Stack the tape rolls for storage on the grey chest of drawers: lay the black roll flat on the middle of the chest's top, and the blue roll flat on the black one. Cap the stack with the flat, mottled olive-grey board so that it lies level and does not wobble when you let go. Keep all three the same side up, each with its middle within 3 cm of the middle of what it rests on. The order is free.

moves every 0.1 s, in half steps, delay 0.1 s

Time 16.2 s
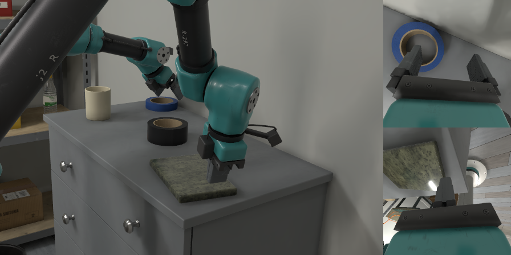C518 R517600467491597524536526410000 L488600635548578541572492431094

L497530501
L500530500
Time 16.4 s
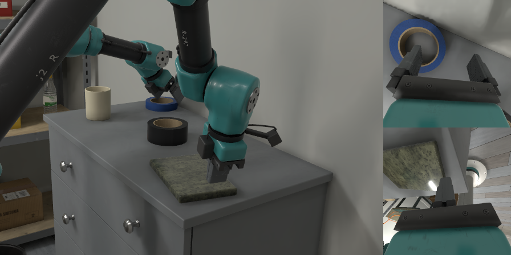C518 R517600467491597524536526410000 L487603635548578541572492431094

L501522498
L503512495
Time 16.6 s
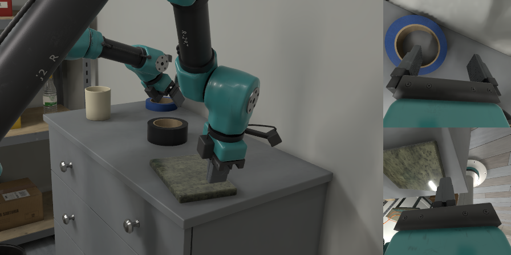C518 R517600467491597524536526410000 L487606635548578541572492431094

L505506491
L509502484501500503500
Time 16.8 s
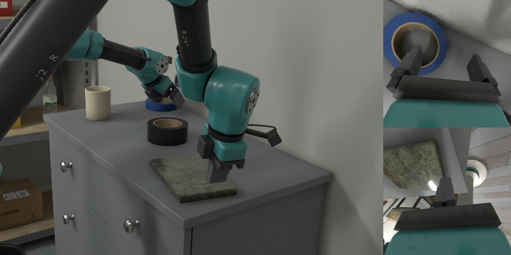C518 R517600467491597524536526410000 L487607634548578541572492431094

L512504477501498503500
L519504469500496504500
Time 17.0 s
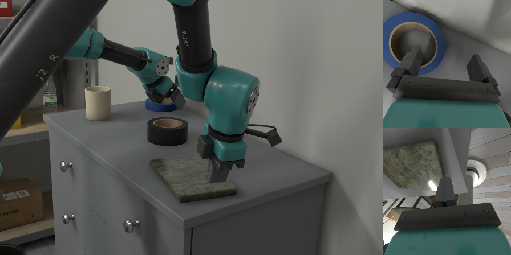C518 R517600467491597524536526410000 L488608632547578541572493431094

L523506467501496507500
L526506464501496507500
